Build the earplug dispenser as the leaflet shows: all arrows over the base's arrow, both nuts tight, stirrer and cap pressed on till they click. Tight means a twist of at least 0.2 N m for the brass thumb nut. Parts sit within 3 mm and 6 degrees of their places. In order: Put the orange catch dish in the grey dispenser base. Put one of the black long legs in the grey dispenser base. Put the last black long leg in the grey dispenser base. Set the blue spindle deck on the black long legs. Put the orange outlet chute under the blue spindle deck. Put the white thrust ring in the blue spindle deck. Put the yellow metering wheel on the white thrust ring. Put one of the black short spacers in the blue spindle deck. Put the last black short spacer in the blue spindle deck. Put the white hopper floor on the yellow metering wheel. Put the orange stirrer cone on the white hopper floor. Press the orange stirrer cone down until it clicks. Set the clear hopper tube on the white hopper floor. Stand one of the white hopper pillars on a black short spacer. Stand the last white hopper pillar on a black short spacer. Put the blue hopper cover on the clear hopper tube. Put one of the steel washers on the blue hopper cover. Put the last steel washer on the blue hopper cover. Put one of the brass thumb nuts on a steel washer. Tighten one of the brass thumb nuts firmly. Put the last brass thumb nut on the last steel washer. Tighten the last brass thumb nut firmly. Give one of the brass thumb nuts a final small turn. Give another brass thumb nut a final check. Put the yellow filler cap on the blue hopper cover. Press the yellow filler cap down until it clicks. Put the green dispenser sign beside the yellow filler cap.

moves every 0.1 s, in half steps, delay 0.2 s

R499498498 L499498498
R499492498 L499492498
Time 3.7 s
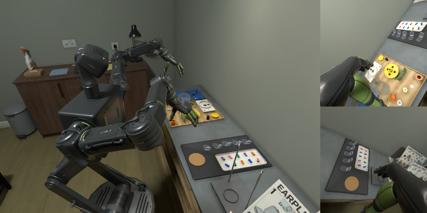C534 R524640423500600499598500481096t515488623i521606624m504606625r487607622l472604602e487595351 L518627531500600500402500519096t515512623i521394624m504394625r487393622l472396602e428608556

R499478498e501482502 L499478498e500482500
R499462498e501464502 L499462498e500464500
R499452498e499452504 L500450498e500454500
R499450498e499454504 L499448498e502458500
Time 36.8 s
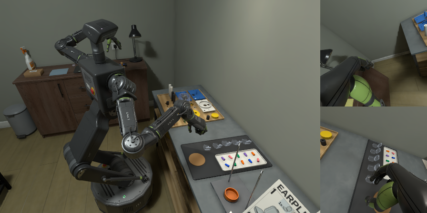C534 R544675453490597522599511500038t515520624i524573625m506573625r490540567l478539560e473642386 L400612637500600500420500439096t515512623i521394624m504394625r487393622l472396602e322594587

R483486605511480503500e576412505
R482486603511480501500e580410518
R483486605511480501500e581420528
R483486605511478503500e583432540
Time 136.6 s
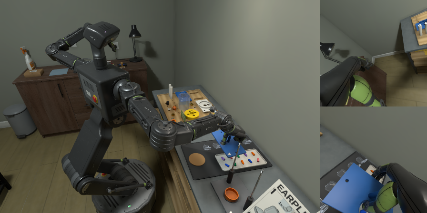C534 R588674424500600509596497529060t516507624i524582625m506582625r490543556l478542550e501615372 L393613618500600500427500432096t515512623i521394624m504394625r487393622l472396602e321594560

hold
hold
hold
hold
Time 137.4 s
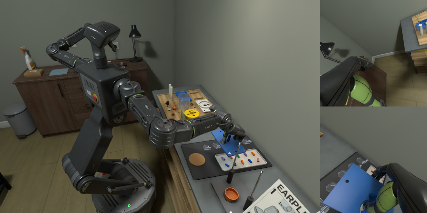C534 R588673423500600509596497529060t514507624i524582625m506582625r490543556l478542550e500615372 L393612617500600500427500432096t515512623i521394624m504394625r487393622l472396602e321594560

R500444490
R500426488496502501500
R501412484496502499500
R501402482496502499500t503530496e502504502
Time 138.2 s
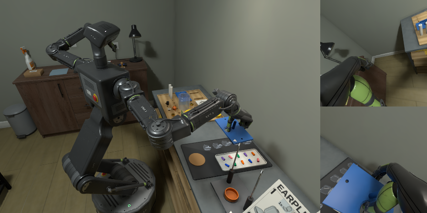C534 R588640414501600504596498527060t515507624i524582625m506582625r490543556l478542550e500614372 L393612617500600500427500432096t515512623i521394624m504394625r487393622l472396602e321594560

R500462411494502499500
R499488396494504499500
R498504392
R500508402496502501500
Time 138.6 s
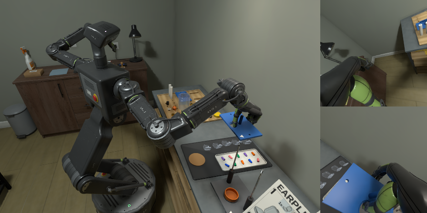C534 R588631399502600501597498525060t515507624i524582625m506582625r490543556l478542550e498615371 L393612617500600500427500432096t515512623i521394624m504394625r487393622l472396602e321594560

R500510413496502499500
R501512429496502499500
R500514443496502499500
R502516465
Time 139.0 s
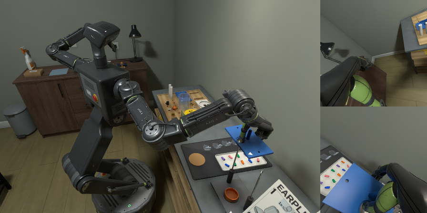C534 R587634376501600498597499523060t515507624i524582625m506582625r490543556l478542550e495615370 L393612617500600500427500432096t515512623i521394624m504394625r487393622l472396602e321594560

R501516484
R501510496498500500500
hold
hold
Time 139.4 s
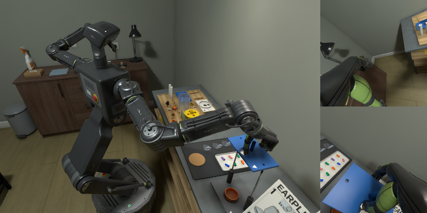C534 R587637370502600497597499523060t515507624i524582625m506582625r490543556l478542550e494615369 L393612617500600500427500432096t515512623i521394624m504394625r487393622l472396602e321594560

hold
hold
hold
R501496504
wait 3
R500504502
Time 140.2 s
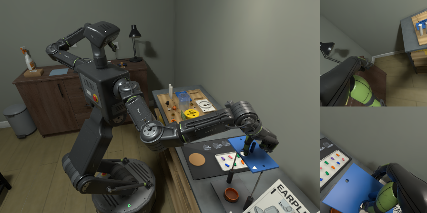C534 R588637370502600497597499523060t515507624i524582625m506582625r490543556l478542550e494615369 L393612617500600500427500432096t515512623i521394624m504394625r487393622l472396602e321594560

R500508502500498500500
R500506502
hold
hold
hold
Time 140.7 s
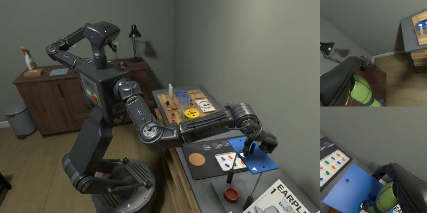C534 R588639370502600497597499524060t515507624i524582625m506582625r490543556l478542550e494616369 L393612617500600500427500432096t515512623i521394624m504394625r487393622l472396602e321594560

R500498502
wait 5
R500498502t501530496i500485498m499484496
R500502502
R500504502
R501506504
R501506504
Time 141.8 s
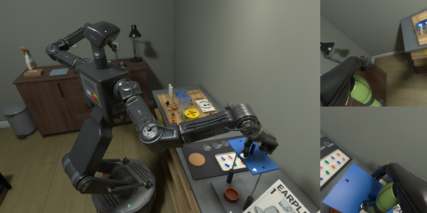C534 R588639370502600497597499524060t515507624i525582625m506582625r490543556l478542550e493616369 L393612617500600500427500432096t515512623i521394624m504394625r487393622l472396602e321594560

R500504502
R500502502
hold
hold
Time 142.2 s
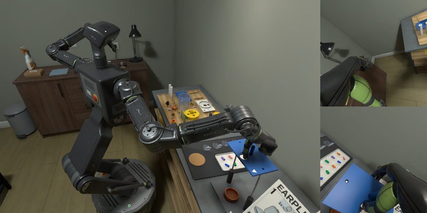C534 R588641370502600497597499524060t515507624i525581625m506582625r490543556l478542550e493616369 L393612617500600500427500432096t515512623i521394624m504394625r487393622l472396602e321594560

hold
hold
R500498502500500502500
hold
R501502504
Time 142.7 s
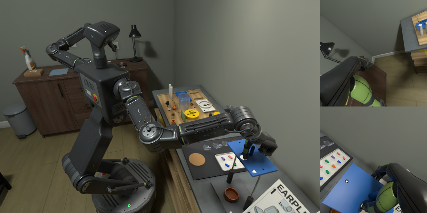C534 R588641370501600497597499524060t515507624i525581625m506582625r490543556l478542550e493616369 L393612617500600500427500432096t515512623i521394624m504394625r487393622l472396602e321594560

R501506504
R500508502
R500508502
R501506504
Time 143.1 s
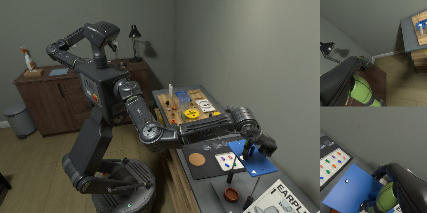C534 R588643370501600497597500524060t515507624i525581625m506581625r490543556l478542550e493616369 L393612617500600500427500432096t515512623i521394624m504394625r487393622l472396602e321594560

R501504504e502510502
Re502510502
hold
hold
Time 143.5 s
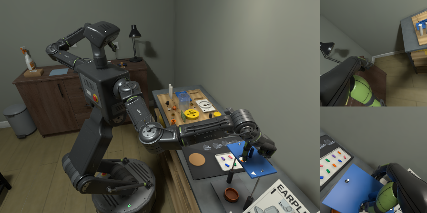C534 R588644370501600497597500524060t515507624i525581625m506581625r490543556l478542550e493618369 L393612617500600500427500432096t515512623i521394624m504394625r487393622l472396602e321594560

hold
R500506502502500500500
R500518502
R500532502502500502500
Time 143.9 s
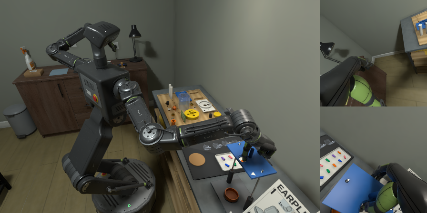C534 R588644370501600497597500524060t515507624i525581625m506581625r490543556l478542550e493618369 L393612617500600500427500432096t515512623i521394624m504394625r487393622l472396602e321594560

R500544502502500502500
R500556502
R500566502
R498574502
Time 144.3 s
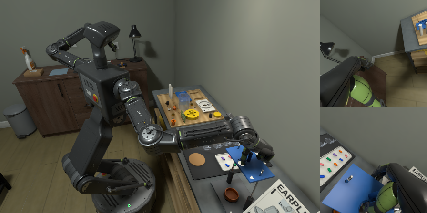C534 R588653370501600499597500524060t515507624i525581625m506581625r490543556l478542550e491620369 L393612617500600500427500432096t515512623i521394624m504394625r487393622l472396602e321594560

R499576504
R501574504
R500568502
R500556502t503531496i498486499
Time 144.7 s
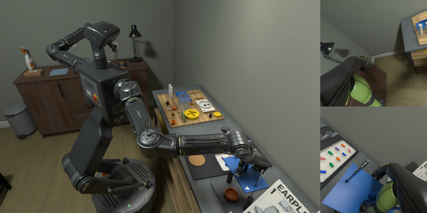C534 R587669370500600499597500524060t515507624i525581625m506581625r490543556l478542550e490623368 L393612617500600500427500432096t515512623i521394624m504394625r487393622l472396602e321594560

R500544502
R500530502
R498518502
R500506502
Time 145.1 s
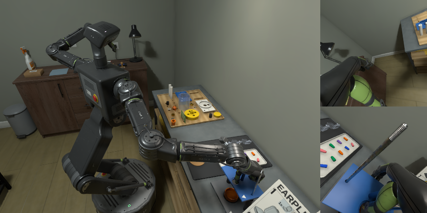C534 R587682370500600499597500524060t516507624i524582626m506581625r490543556l478542550e490625369 L394612617500600500427500432096t515512623i521394624m504394625r487393622l472396602e321594560

R501500504
hold
hold
R500498502t501524498i499489499m500489498
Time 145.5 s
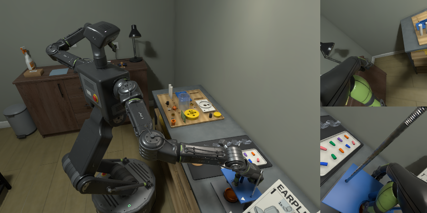C534 R587683370501600499597499524060t516507624i524582626m506581625r490543556l478542550e490626369 L393612617500600500427500432096t515512623i521394624m504394625r487393622l472396602e321594560

Rt500508500i500496500m500496500
Rt500499500i500501500m500501500
Rt500497500i500503500m500503500
Rt500495500i500505500m500505500
Rt500493500i500511500m500511500r500498504l500498503
Rt500496500i500508500m500509500r500499504l500499503
Rt499500500m500505500r500498507l501498506
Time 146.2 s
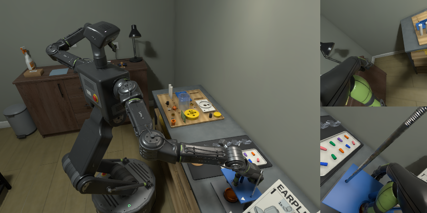C534 R587683370501600499597500524069t515502624i524586626m506585625r490543556l478542550e490625369 L393612617500600500427500432096t515512623i521394624m504394625r487393622l472396602e321594560

Rt500502500l501499503
Rt500502500r500500504l500500502
Rr500500502l500500502
Rt500501500r500500502
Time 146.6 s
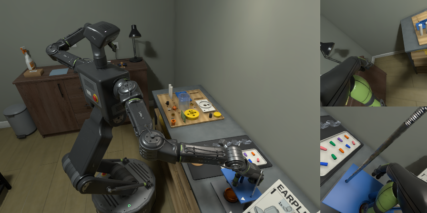C534 R587683370501600499597500524077t515500624i524592626m506592625r490541563l478540556e490625369 L393612617500600500427500432096t515512623i521394624m504394625r487393622l472396602e321594560

hold
R500490502r500500502l500500502
R500478502
R500464502e496498499
R500454502l501500501
